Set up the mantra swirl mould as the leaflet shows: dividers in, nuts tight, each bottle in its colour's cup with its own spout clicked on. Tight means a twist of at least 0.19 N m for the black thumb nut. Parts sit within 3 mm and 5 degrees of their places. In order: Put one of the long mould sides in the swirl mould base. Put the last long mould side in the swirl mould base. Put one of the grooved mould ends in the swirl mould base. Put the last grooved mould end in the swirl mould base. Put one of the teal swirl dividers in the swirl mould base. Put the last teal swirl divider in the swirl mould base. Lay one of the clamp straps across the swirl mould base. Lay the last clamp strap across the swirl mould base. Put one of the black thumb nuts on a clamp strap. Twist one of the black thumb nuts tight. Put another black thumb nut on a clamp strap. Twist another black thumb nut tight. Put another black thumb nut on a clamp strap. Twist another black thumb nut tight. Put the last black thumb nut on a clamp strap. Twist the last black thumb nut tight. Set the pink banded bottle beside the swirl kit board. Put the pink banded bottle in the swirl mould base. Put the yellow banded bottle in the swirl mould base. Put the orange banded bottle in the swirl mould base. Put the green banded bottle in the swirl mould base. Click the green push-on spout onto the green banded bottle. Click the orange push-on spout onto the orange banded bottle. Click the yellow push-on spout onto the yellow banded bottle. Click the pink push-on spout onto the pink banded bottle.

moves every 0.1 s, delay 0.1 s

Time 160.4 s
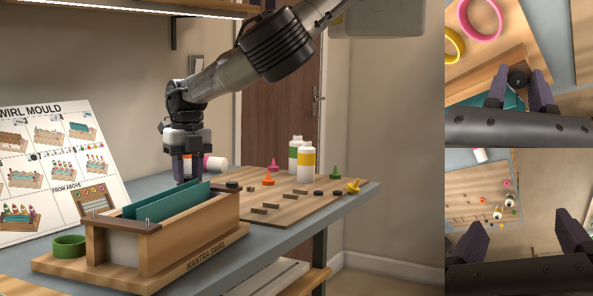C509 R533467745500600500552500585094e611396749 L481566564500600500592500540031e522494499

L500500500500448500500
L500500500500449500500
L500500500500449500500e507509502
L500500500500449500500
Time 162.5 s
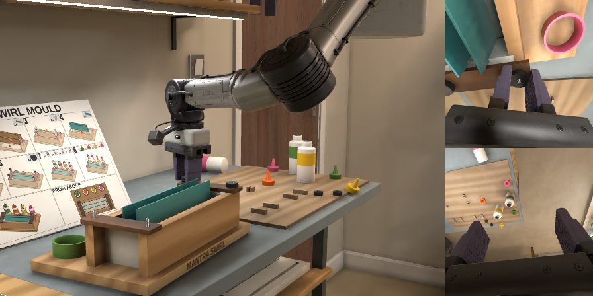C509 R533467745500600500552500585094e611396749 L481566564500600500439500579023e531505501

L500500500500550500500
L499500501500550500500e490487497
L499500501500549500500
L499500501500549500500
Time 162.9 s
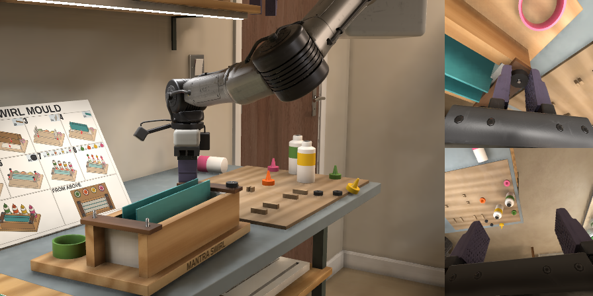C509 R533467745500600500552500585094e611396749 L481566564500600500508500600023e527500499

L500500501501549500500
L500500502501549500500
L500500502500549500500e490488500
L500500502500549500500
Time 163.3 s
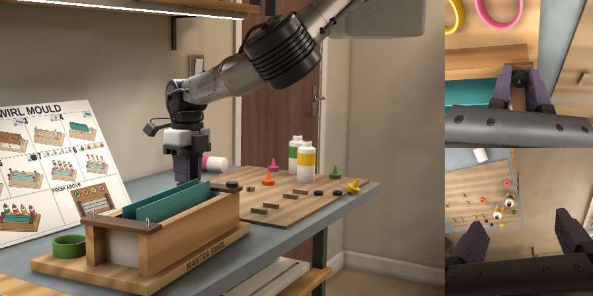C509 R533467745500600500552500585094e611396749 L481566564500600500574500568023e524496499

L500500502500549499500
L500500502500549499500
L501500502501549499500
L501500502501549499500
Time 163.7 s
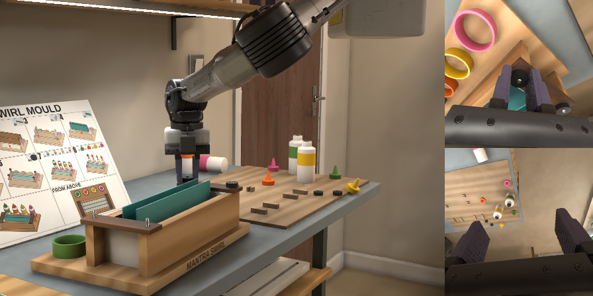C509 R533467745500600500552500585094e611396749 L481566564500600499600500500023e520491499

L501500502501550499500
L501500502500550500500e491488501
L501500502500548500500
L502500502500541499500
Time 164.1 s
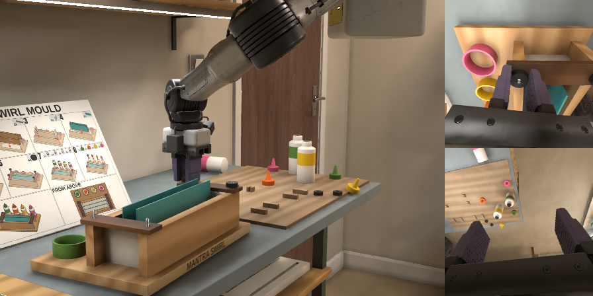C509 R533467745500600500552500585094e611396749 L480566564500600499574500433023e517487499

L502500502500532499500
L501500501500525500500
L500500500500520500500
L499500500500512500500
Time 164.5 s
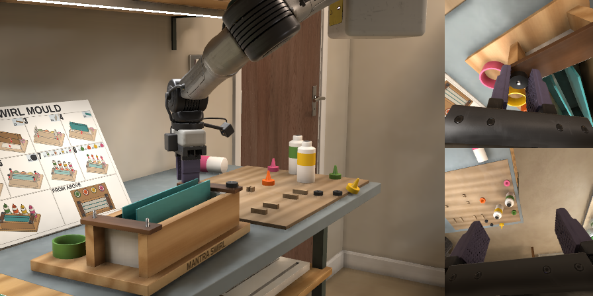C509 R533467745500600500552500585094e611396749 L481566564500600499532499405025e515484499

hold
hold
L500500501500500500511
hold
hold
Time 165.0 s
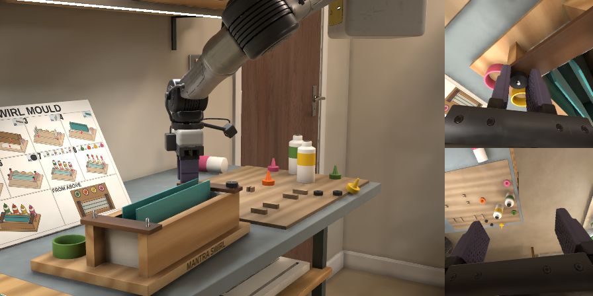C509 R533467745500600500552500585094e611396749 L481566564500600499523499403025e515484499

hold
hold
hold
hold
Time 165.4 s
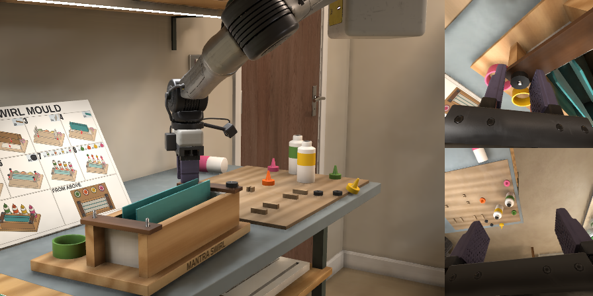C509 R533467745500600500552500585094e611396749 L481566564500600499523499403036e515484499

hold
L500495499
L501489500500500500504
L507480506500498500500
L516474513500494500500
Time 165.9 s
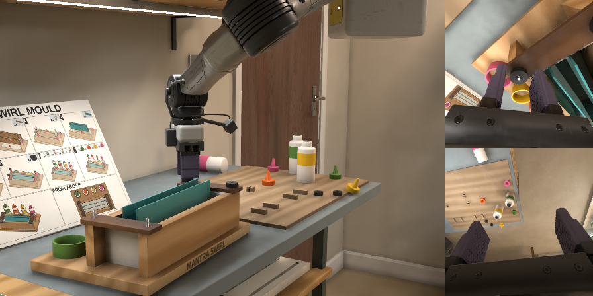C509 R533467745500600500552500585094e611396749 L481562564500600499523499403036e515483499

L523482518500483500500
L527495520500472500500
L533503525500467499500
L536505528500466500500
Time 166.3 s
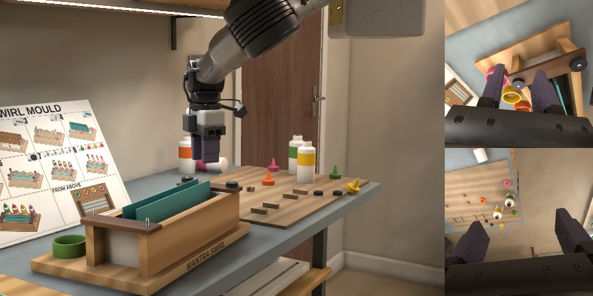C509 R533467745500600500552500585094e611396749 L492556573500600499551499414040e516484498

L538505530500466500500e502524515
L539505530500466500500e503527518
L539505530500466500500e505530520
L540506530500466500500
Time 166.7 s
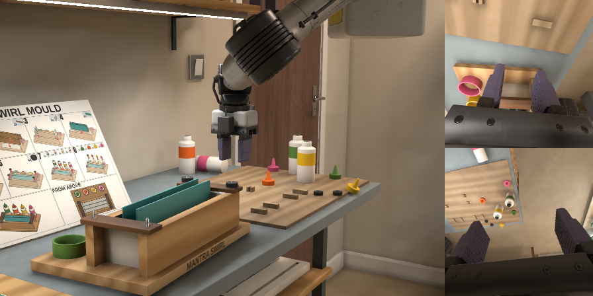C509 R533467745500600500552500585094e611396749 L509558586500600499587500451040e517495505

L539505530500467500500
L539505530500467500500
L539505530500466500500
L539505530500466500500
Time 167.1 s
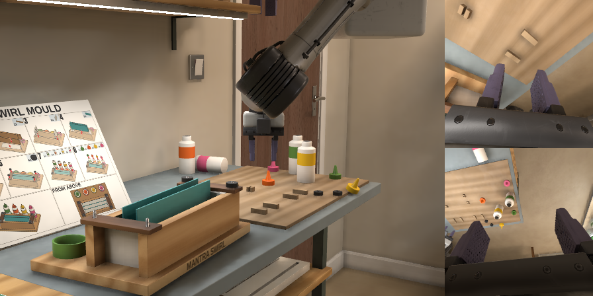C509 R533467745500600500552500585094e611396749 L526561599500600500600500500040e522510516

L539505530501466500500
L539505530500466500500
L540505530500466500500
L539505530500467500500
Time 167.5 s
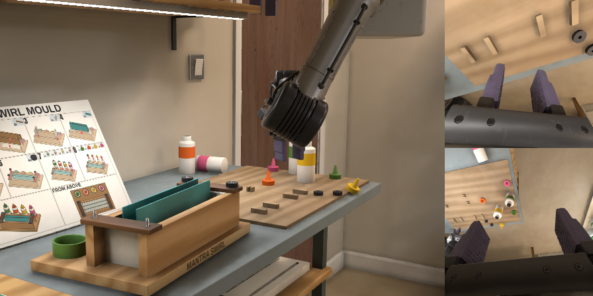C509 R533467745500600500552500585094e611396749 L543563612500600500587500550040e534526529

L539506529500467500500
L537506528500467500500
L534506525500467500500e543517527
L528508522500469500500e539512522
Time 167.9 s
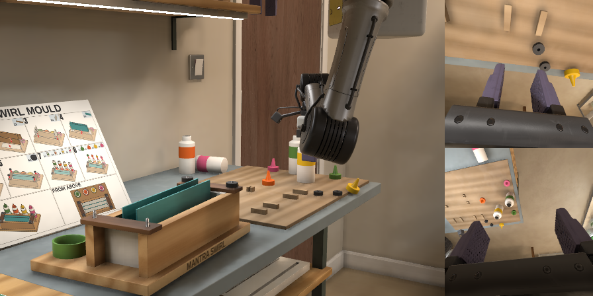C509 R533467745500600500552500585094e611396749 L558565623501600500557499582040e553538544

L521517516500481500500e528506513
L515525511e515503505
L507521505
L502512501
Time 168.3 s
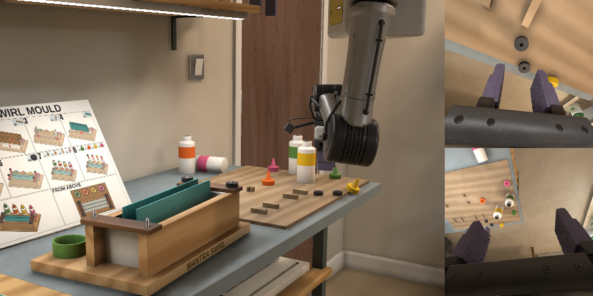C509 R533467745500600500552500585094e611396749 L568573631500600500530500595040e565541551

hold
hold
L500500500
hold
L499502500
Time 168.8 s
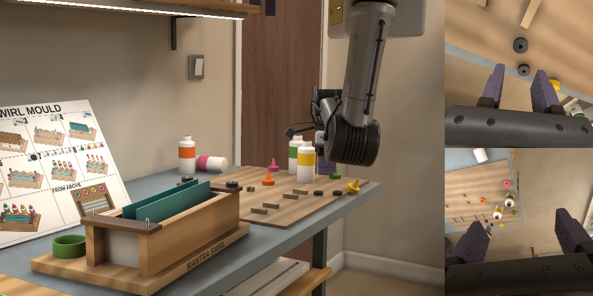C509 R533467745500600500552500585094e611396749 L569575631500600500530500595040e566541550

L495509501
L491517503
L489524504
L489527504
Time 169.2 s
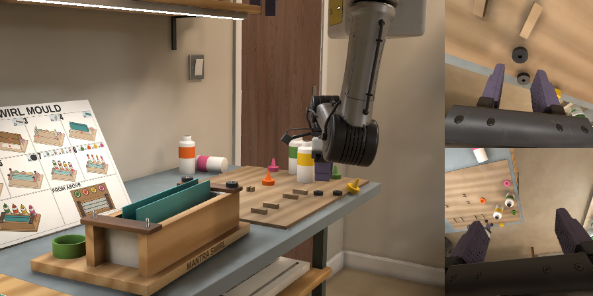C509 R533467745500600500552500585094e611396749 L566581632500600500531500595040e565541550

L493524502
L498517500e498499500
L501509499e498499499
hold
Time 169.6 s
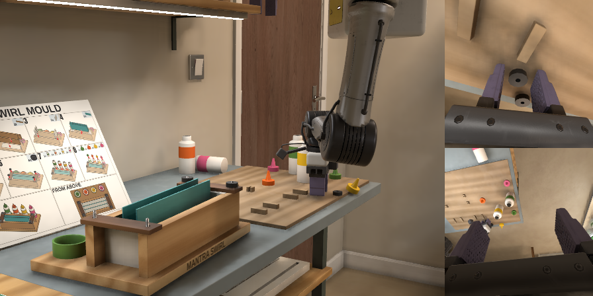C509 R533467745500600500552500585094e611396749 L564589633501600500531500595040e564541551

L500500500
L500500501500499500474
hold
L500500500
hold
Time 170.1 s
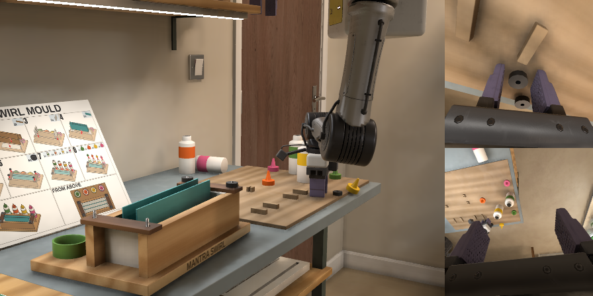C509 R533467745500600500552500585094e611396749 L564590633500600500530500595039e564541551

hold
hold
hold
hold
L500495500
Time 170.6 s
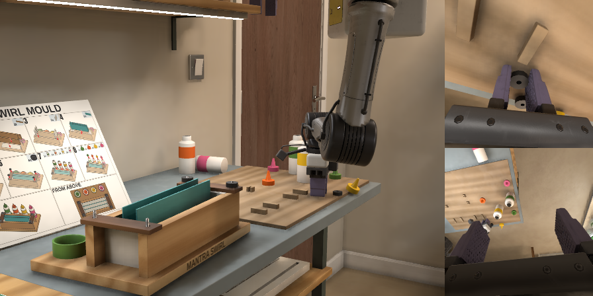C509 R533467745500600500552500585094e611396749 L564590633500600500530500595023e564541551

L500488500
L498471498
L495457493500499500500
L487461480500491500500e496498484
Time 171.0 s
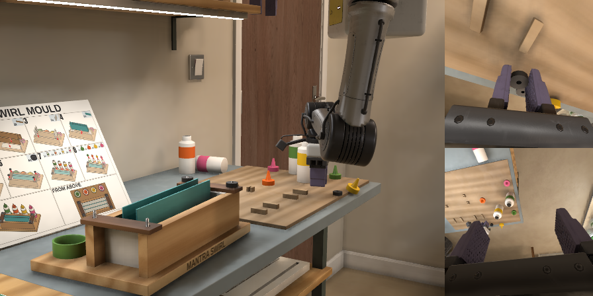C509 R533467745500600500552500585094e611396749 L563581632500600501530499596023e564541550

L479473467500481500500e500497472
L473483455499475500500e506494462
L470487450499472500500e509491457
L467489448499470501500e510489456
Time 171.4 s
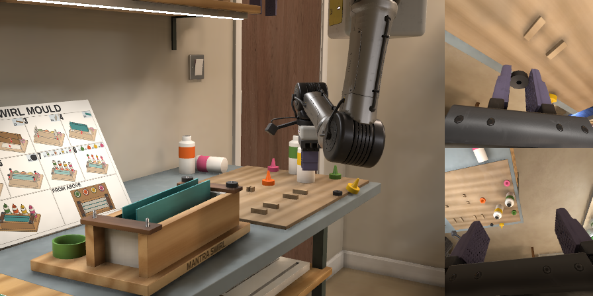C509 R533467745500600500552500585094e611396749 L553570616501600501500499600023e564540539

L466490447499470501500e509487457
L467490447500471500500
L467490446500471500500
L467490446499471500500
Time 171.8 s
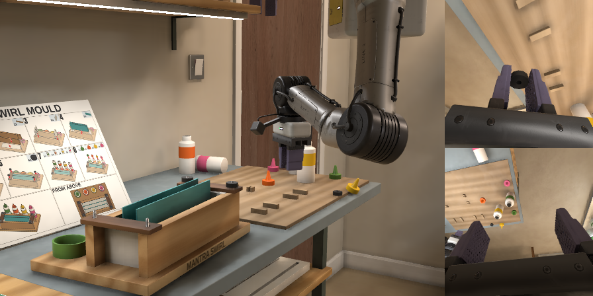C509 R533467745500600500552500585094e611396749 L539565593500600501457499590023e568534520

L466490447499471500500
L466489447499471501500e504481469
L467490447499471501500
L466490446500471500500
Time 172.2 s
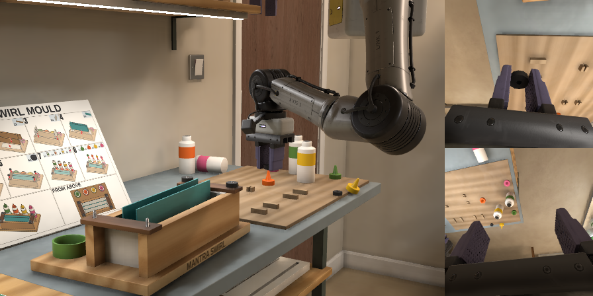C509 R533467745500600500552500585094e611396749 L524560570500600500422500563023e572526506

L467490447500471500500
L467489447499471500500
L467489447499471500500
L466489447500471501500e496488488
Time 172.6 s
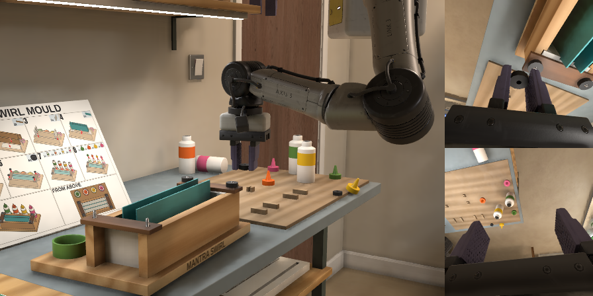C509 R533467745500600500552500585094e611396749 L509556546500600500403500522023e573519497

L467489447500472501500
L466489447499471500500
L467490448499471500500
L467490447499471500500
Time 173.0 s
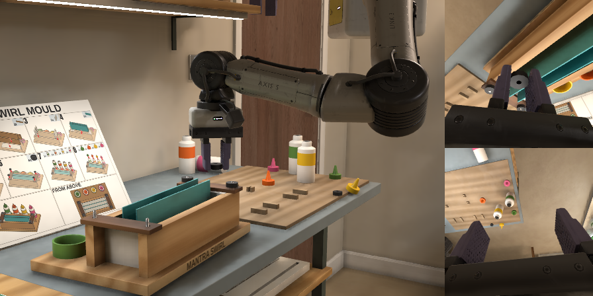C509 R533467745500600500552500585094e611396749 L496551525500600500401500484023e571515493

L467490447499471500500
L466489447499471500500
L467490449499472500500
L470494453499471500500e473492501
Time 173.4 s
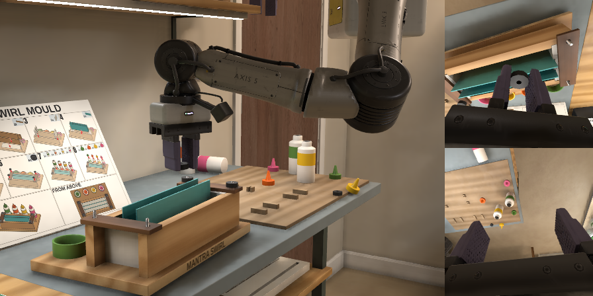C509 R533467745500600500552500585094e611396749 L480546499500600500421500438023e562513493

L475501460499473501500
L482515472499484501500
L489528484499495500500
L495533493
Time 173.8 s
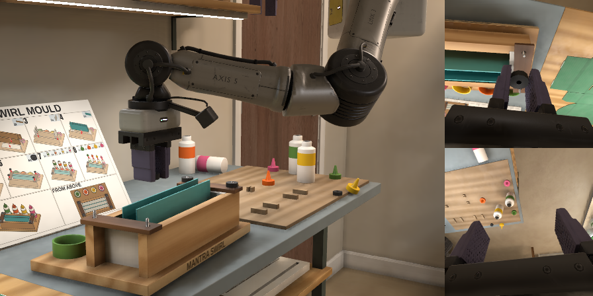C509 R533467745500600500552500585094e611396749 L470549483500600500445500417023e551511494

L498531498
L499522502
L500512502
L500505500
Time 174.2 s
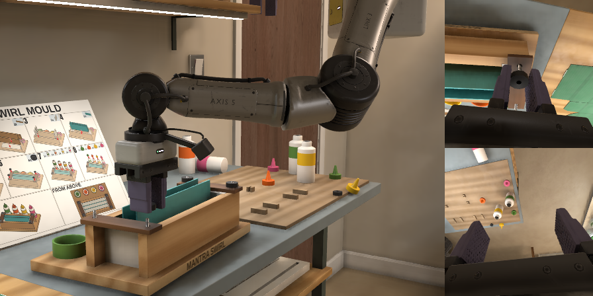C509 R533467745500600500552500585094e611396749 L469560483500600500445500417023e550513497

hold
hold
hold
L500504500501500501500
L500507500502500502500
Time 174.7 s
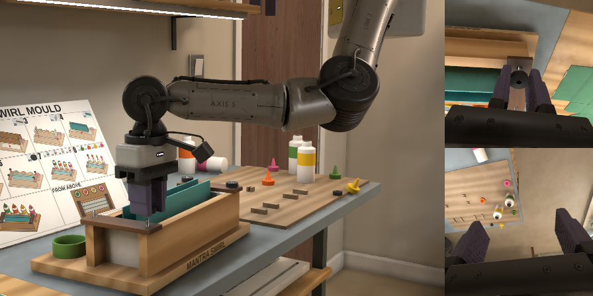C509 R533467745500600500552500585094e611396749 L469561482500600499445499417023e550514498

L500508501501500502500
L500507500
L500508500
L501507501
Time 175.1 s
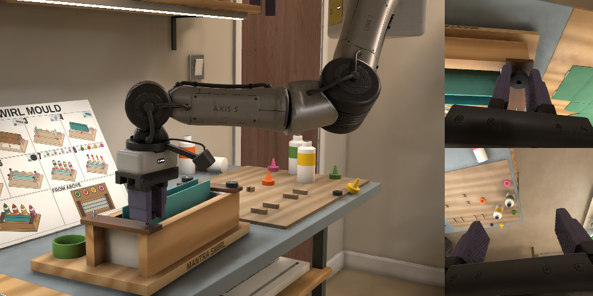C509 R533467745500600500552500585094e611396749 L469564482497600501445499417023e550515498

L501504501
hold
L501501501
hold
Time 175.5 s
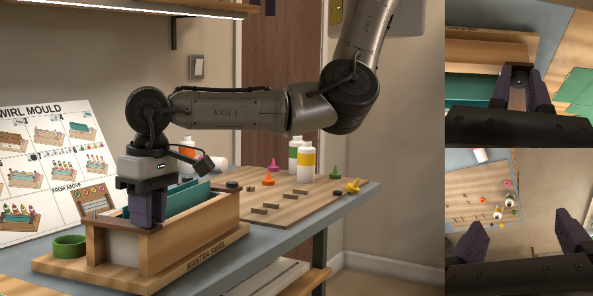C509 R533467745500600500552500585094e611396749 L469565482497600501445499417023e550515499

L501501501500502500500
L501501501500511499500
L501501501500523499500
L501501501500537500500
L501501501501548500500
